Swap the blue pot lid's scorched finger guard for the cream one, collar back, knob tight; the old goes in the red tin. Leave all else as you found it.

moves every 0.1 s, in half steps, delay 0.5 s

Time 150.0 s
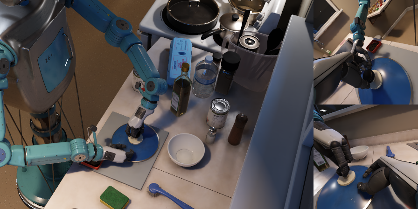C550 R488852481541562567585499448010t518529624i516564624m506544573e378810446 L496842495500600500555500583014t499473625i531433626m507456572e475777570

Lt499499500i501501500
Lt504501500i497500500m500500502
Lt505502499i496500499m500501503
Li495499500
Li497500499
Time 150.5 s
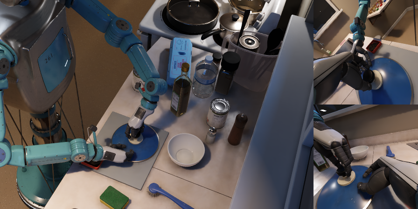C550 R488852481541562567585499448010t518529624i516564624m506544573e378810446 L496842495500600500555500583025t506480625i522424626m507456572e475777570

hold
L502490500i499500500
L502474500e515482515
L502474500
hold
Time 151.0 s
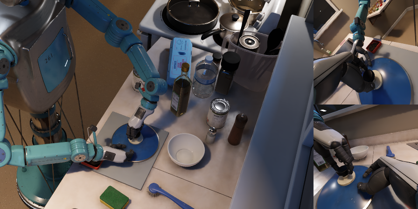C550 R488852481541562567585499448010t518529624i516564624m506544573e378810446 L496842495500600500555500583027t514482624i517423626m507457574e475777570

L500498500
hold
hold
hold
Lt500502500i500498500m500500501
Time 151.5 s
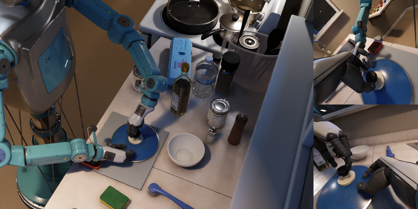C550 R488852481541562567585499448010t518529624i516564624m506544573e378811446 L496838495500600500555500583028t515483624i515423626m507457574e477774572

Lt500509501i502492501m499498515
Lt501515502i504481501m498480539
Lt501523500i507475499m499456547
Lt501520498i506483498m501447533
Lt500514497i504492498m502461512
Li502497499
Lm500488499
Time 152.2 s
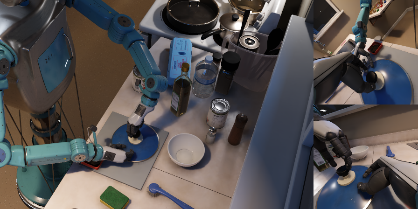C550 R488852481541562567585499448010t518529624i516564624m506544573e378811446 L496838495500600500555500583031t515485624i516421626m506457578e477774573

hold
Lm500494500
hold
hold
hold
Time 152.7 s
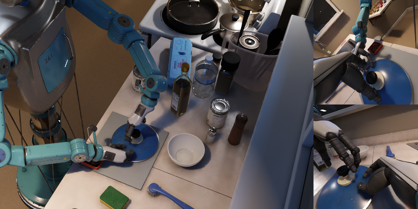C550 R488852481541562567585499448010t518529624i516564624m506544573e378811446 L496838495500600500555500583096t515512623i523398626m506401625e477774573

L502502498500484500500t500491501i500504500m500505500
L504502498500466500500t500486501i500510500m500510500
L504502500500448500500t500485501i500510500m500512500
L502500500500434500500t500487500i500507499m500512500
L500500500500428500500t500487500i500508499m500512500e528462546
L498500500500432500500t500486500i500511500m500512500
